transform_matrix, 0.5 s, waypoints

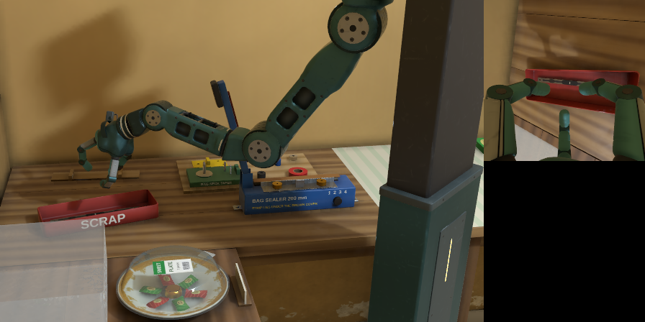R 646 235 121, 42 14 -90, -75 -51 -43, 52, tips 0 -34 140, 30 17 142, -30 17 142. Base. Camera -640 1194 834, 60 -70 -39, -76 -65 1
matrix: 0.515 -0.747 0.420 0.646 -0.850 -0.509 0.136 0.235 0.112 -0.427 -0.897 0.121; gripper: 0.052; thumb: 0.000 -0.034 0.140; index: 0.030 0.017 0.142; middle: -0.030 0.017 0.142
base: 0.000 0.000 0.000

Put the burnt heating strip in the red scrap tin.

matrix: 0.500 -0.621 0.604 0.595 -0.856 -0.460 0.237 0.213 0.130 -0.635 -0.761 0.190; gripper: 0.118; thumb: 0.000 -0.070 0.153; index: 0.060 0.035 0.153; middle: -0.061 0.035 0.153
